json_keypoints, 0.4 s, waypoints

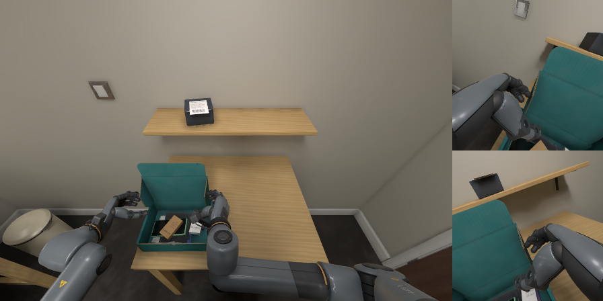R 452 79 981, 47 65 -60, 80 -59 -2, 59, tips 16 9 123, 27 85 125, 6 85 125, -16 85 121. L 450 303 976, 48 -63 -61, -79 -62 2, 60, tips 17 -8 124, 27 -85 125, 6 -85 124, -16 -85 121. Base. Head 0 42. Camera 134 0 1520, 74 0 -67, 0 -100 0
{"right": {"points": [396.4, 1.5, 1053.5, 420.4, 102.8, 981.7, 484.2, 55.5, 980.3], "thumb": [16.4, 8.9, 123.5], "index": [27.1, 85.2, 124.5], "middle": [5.6, 84.5, 124.7], "ring": [-16.0, 84.8, 121.1]}, "left": {"points": [393.0, 378.5, 1049.5, 418.8, 278.0, 977.2, 481.6, 327.2, 975.3], "thumb": [16.7, -8.4, 123.6], "index": [27.0, -84.8, 124.6], "middle": [5.6, -84.7, 124.5], "ring": [-16.0, -84.9, 120.9]}, "base": [0.0, 0.0, 0.000], "head": [0.000, 0.734]}

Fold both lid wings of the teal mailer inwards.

{"right": {"points": [397.7, -13.2, 1047.9, 400.6, 89.3, 974.2, 471.5, 56.2, 972.5], "thumb": [16.4, 9.5, 123.5], "index": [27.0, 82.1, 125.5], "middle": [5.6, 84.1, 124.5], "ring": [-15.5, 84.5, 121.2]}, "left": {"points": [395.2, 394.8, 1044.9, 398.9, 292.7, 970.7, 469.6, 327.1, 968.6], "thumb": [16.9, -9.2, 123.5], "index": [27.1, -83.2, 124.6], "middle": [5.6, -84.5, 124.5], "ring": [-15.5, -84.5, 121.0]}, "base": [-0.1, 0.0, 0.000], "head": [-0.002, 0.733]}
